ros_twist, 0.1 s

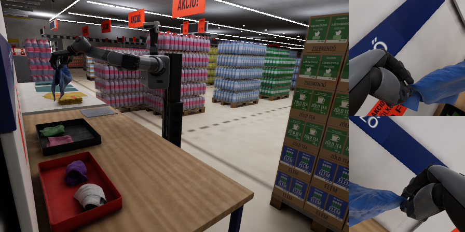R 709 -304 426, 42 20 -89, 81 36 46, 0, tips 18 43 122, 24 57 124, 6 56 124, -13 52 121. L 708 107 426, 32 -9 -94, -91 26 -33, 0, tips 17 -42 121, 25 -59 124, 6 -57 124, -13 -54 121. Base. Camera 525 1581 537, -37 -88 -29, -93 37 4

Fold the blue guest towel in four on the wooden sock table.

right_twist: {linear: {x: -0.001, y: 0.005, z: 0.005}, angular: {x: 0.00, y: 0.00, z: 0.00}}
right_gripper: {position: 0.000}
right_thumb: {thumb_x: 0.000, thumb_y: 0.000, thumb_z: 0.000}
right_index: {index_x: 0.000, index_y: 0.000, index_z: 0.000}
right_middle: {middle_x: 0.000, middle_y: 0.000, middle_z: 0.000}
right_ring: {ring_x: 0.000, ring_y: 0.000, ring_z: 0.000}
left_twist: {linear: {x: 0.001, y: 0.006, z: -0.001}, angular: {x: 0.00, y: 0.00, z: 0.00}}
left_gripper: {position: 0.000}
left_thumb: {thumb_x: 0.000, thumb_y: 0.000, thumb_z: 0.000}
left_index: {index_x: 0.000, index_y: 0.000, index_z: 0.000}
left_middle: {middle_x: 0.000, middle_y: 0.000, middle_z: 0.000}
left_ring: {ring_x: 0.000, ring_y: 0.000, ring_z: 0.000}
cmd_vel: {linear: {x: -0.172, y: -0.003}, angular: {z: 0.42}}
